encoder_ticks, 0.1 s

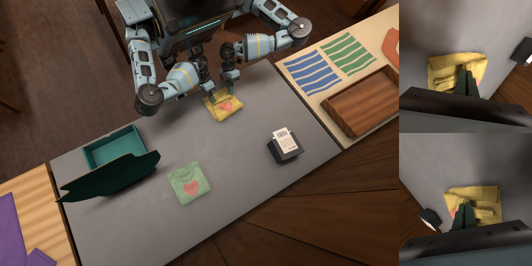R joints 120 23 -112 140 39 -88 36, 388 -56 57, 57 13 -81, -82 7 -56, 3. L joints 119 21 -112 139 39 -89 37, 389 55 56, 58 -10 -81, 82 9 57, 3. Torso joints 371. Base. Camera 783 -379 956, -28 18 -94, 49 87 2
3409,2306,770,3636,2488,1050,2456,3,3407,2290,771,3626,2496,1032,2471,3,371,0,0,2048

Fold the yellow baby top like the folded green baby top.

3396,2292,749,3644,2455,1029,2479,5,3390,2273,750,3632,2457,1006,2494,0,371,0,0,2048
